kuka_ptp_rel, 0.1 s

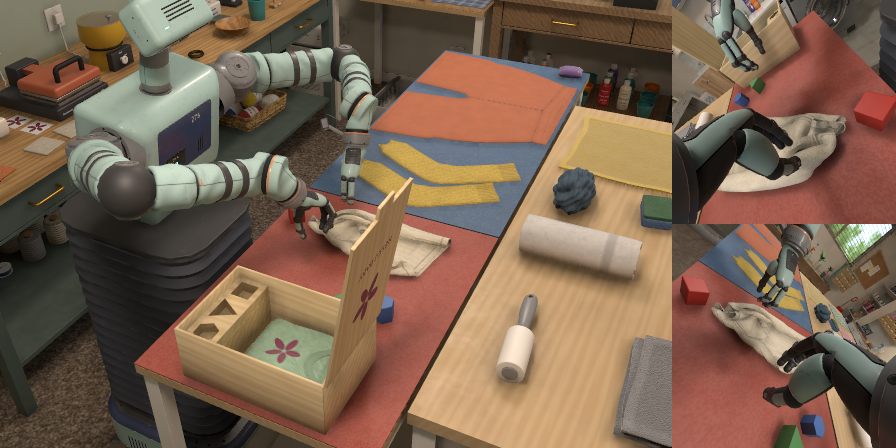R joints 110 62 -97 119 98 -41 34, 451 -43 123, 0 0 -100, 47 88 0, 34, tips 13 16 104, 18 63 105, 3 63 105. L joints 62 72 -49 122 113 -75 17, 423 165 81, -11 8 -99, -40 91 12, 20, tips 13 -25 103, 17 -54 105, 3 -61 105. Torso joints 219. Base. Camera 1076 -1083 1004, -39 71 -58, 89 46 -3

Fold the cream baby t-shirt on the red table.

R: GRIP(34.1)
L: PTP_REL {A1 1.38, A2 -1.76, A3 -0.87, A4 -2.27, A5 0.58, A6 -1.80, A7 -1.29}
L: GRIP(24.8)
